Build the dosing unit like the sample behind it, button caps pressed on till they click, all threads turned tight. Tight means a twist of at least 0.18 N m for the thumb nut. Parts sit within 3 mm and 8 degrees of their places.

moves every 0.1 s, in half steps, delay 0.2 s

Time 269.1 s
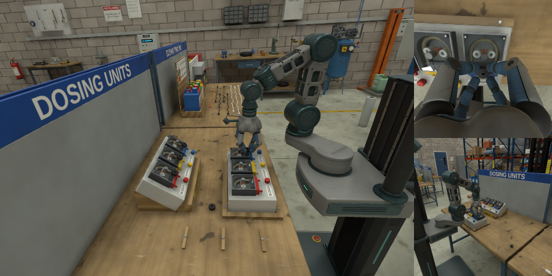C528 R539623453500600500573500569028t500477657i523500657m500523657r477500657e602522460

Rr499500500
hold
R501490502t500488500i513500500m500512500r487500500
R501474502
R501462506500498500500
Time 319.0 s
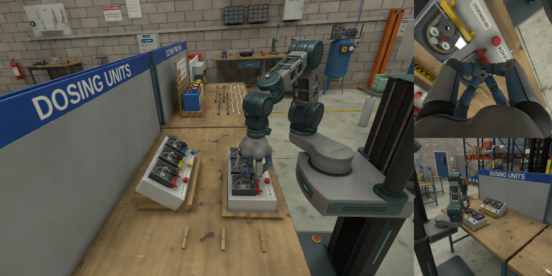C528 R536620400501600500511500401019t500480656i518500656m500519657r480500656e584526445

R500512500
R500510500
R500504500
hold
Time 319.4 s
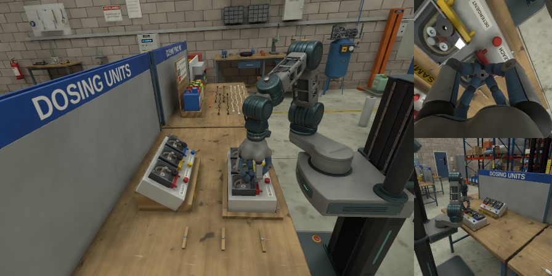C528 R536623400500600500511500401019t500480656i518500656m500519657r480500656e584527445

hold
R500500500500548500500i483500491m500482490r517500491
R500500500500596500500
R500498500500616500500t500510495i484500492m500483491r516500492
R500498500500618500500t500509495e504508495
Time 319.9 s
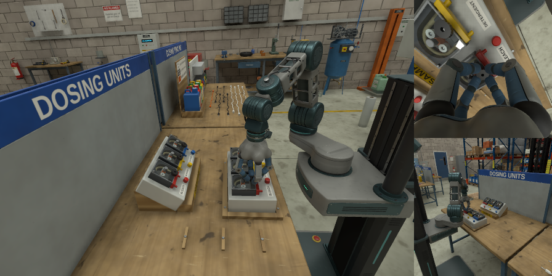C528 R536623400500600500498500400019t500480656i518500656m500519657r480500656e584527445

R500500500500618500500
R500500500500618500500
R500500500500618500500m500484492
R500498500500618500500
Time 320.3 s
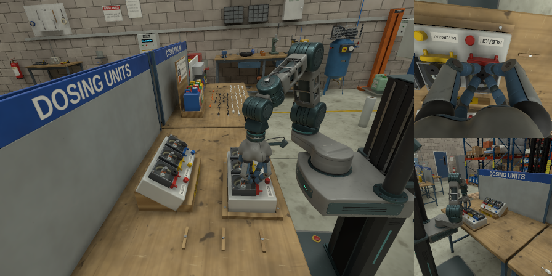C528 R536623400500600500423500436019t500480656i518500657m500519657r480500656e585528444

R500498500500618500500
R500500500500618500500
R500500500500618500500
R500498500500618500500
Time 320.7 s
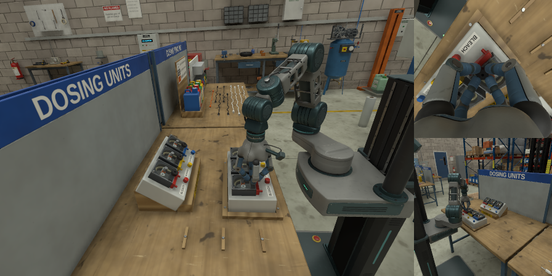C528 R536623400500600501401500517020t500480656i519500657m500519657r480500656e585528444

R500500500500618500500
R500500500500618500500
R500498500501618502500
R500500500501618502500
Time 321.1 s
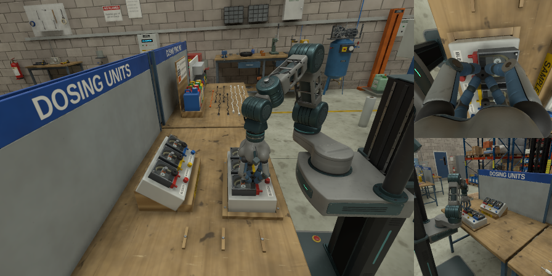C528 R536623400501600501449500586020t500480656i519500657m500519657r480500656e585529443

R500500500499618503500
R500498500498610501500
R500498500500570500500
R500500500500528500500
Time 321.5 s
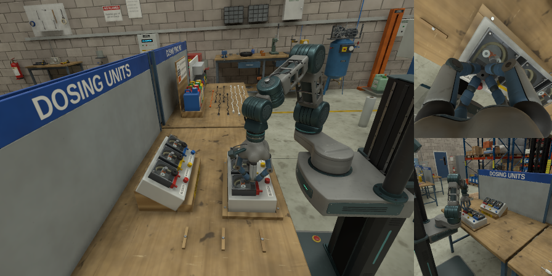C528 R536623401500600501532499595020t500480656i519500657m500519657r480500656e586529443

hold
hold
Rt500506497i488500494m500488494r512500494
R502498499500496500500t500502499i496500498m500496498r504500498
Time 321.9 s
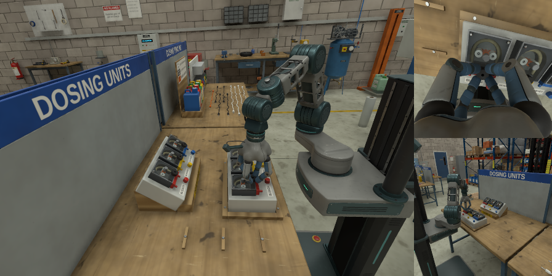C528 R536623401500600500561500580020t500480656i519500657m500519657r480500656e586529443

R501492497500484500500t500499500i501500500m500501500r499500500
R501486497500466500500t500499500i501500500m500502500r498500500
R501486497498434501500r499500500
R502492499498404501500
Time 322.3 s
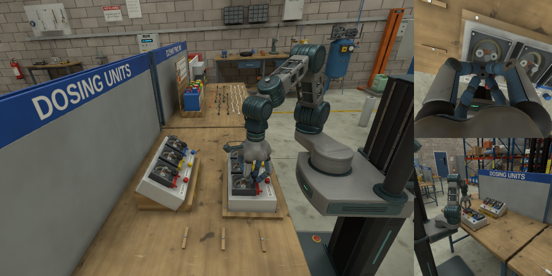C528 R536622400500600500554500584023t500479656i521500657m500521657r479500657e586529443

R501498502500390500500t500501500
R498500501502388499500t500499500i502500500m500502500r499500500
R500500500502388499500t500498501i503500500e497500499
R500500500500388500500m500503501r498500501
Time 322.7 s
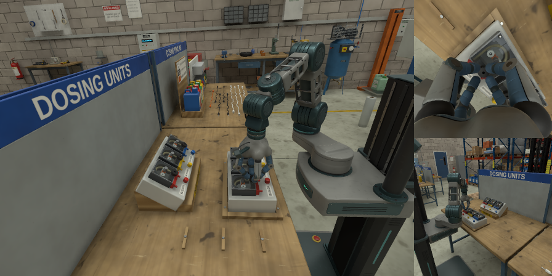C528 R536621400500600500488500599023t500479656i521500657m500521657r478500656e586528445

R500500500500388500500t500498502
R498500501500388500500t500498501
R500500500500388500500i501500500
R500500500500388500500r499500500
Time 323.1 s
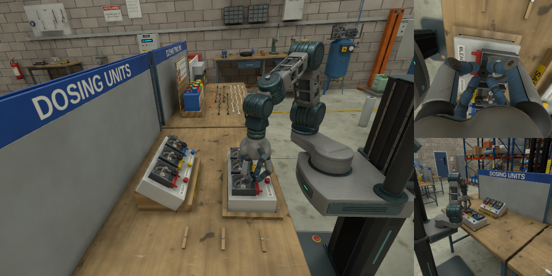C528 R536621400500600500419500558028t500477657i523500657m500524657r477500657e585527445

R500500500500388500500
R500500500500388500500
R500500500500390500500e502502499
R500500500500388500500
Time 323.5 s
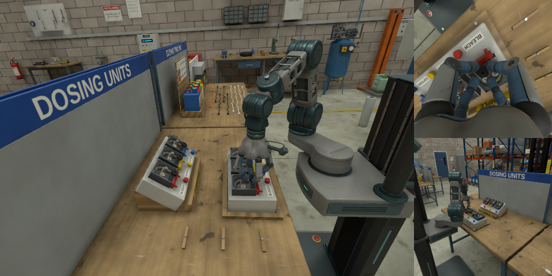C528 R536621400500600500402500480030t500476658i524500657m500524658r476500657e584526445

R502500499500388500500
R500500500500388500500
R500500500501388502500
R500500500501388502500
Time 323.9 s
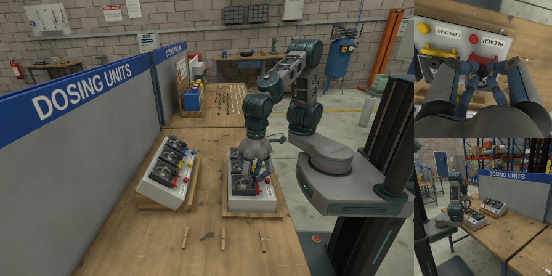C528 R536621400500600499447500415030t500476658i524500657m500524658r476500657e584526445

R500500500500388500500
R500500500500388500500
R500498500501388502500
R500498500501388502500
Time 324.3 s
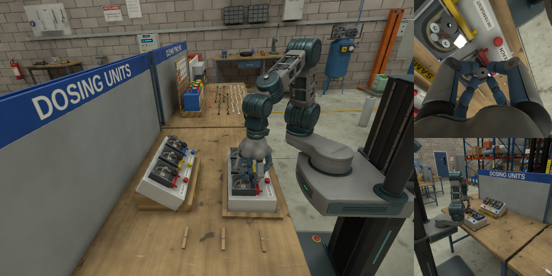C528 R536621400500600499527499404030t500476658i524500657m500524658r476500657e583525446

R500500500500388500500
R500500500500390500500
R500500500500388500500e504504498
R500500500501388502500
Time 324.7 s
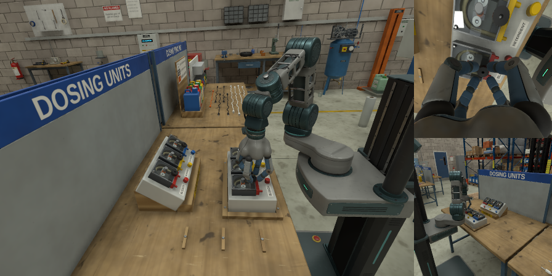C528 R536621400500600499589500454030t500476658i524500657m500524658r476500657e582524446

R503504501501388502500
R499506498500396500500
R499504498500434500500
hold
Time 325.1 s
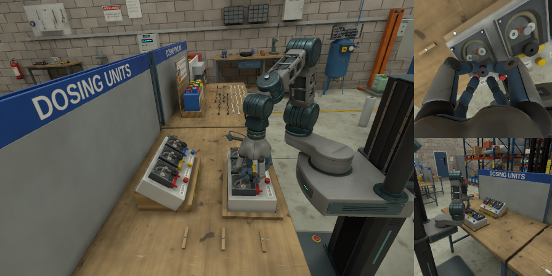C528 R536621400500600500594500533030t500476658i524500657m500524658r476500657e582524445

R501500502500496500500
hold
hold
R500502500500506500500t500505500i496500501m500495500r505500500
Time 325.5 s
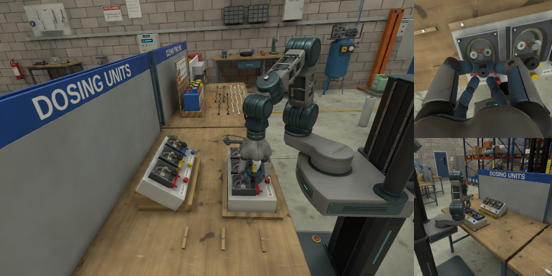C528 R536622400500600500586500551030t500476658i524500657m500524658r476500657e582524445

R500506500500512500500
R500506500500514500500t500505500i496500500m500494500
R500502500500522500500t500501500i499500500m500499500r505500500
R500500500500556500500t500503498i494500497m500495497r504500498
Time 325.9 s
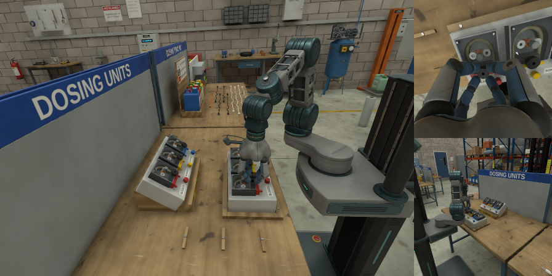C528 R536622400500600500588500547023t500479658i522500658m500521658r479500657e582524445

R500502500500590500500t500508496i487500494m500488494r510500495
R500502500500608500500t500512494i481500490m500481490r516500491
R500500500500612500500t500512494i481500490m500481490r517500491
R500500500500612500500i482500491
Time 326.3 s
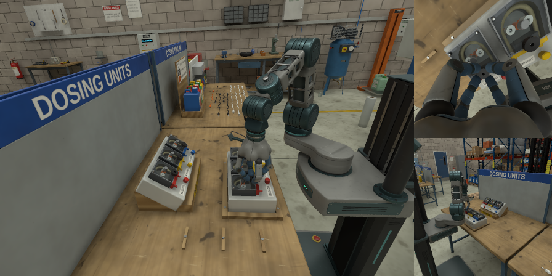C528 R536622400500600500600500501021t500480657i521500657m500520657r481500657e582524445

R500500500500612500500m500482491e506506499
R500500500500612500500
R502500499500614500500
R500500500500612500500
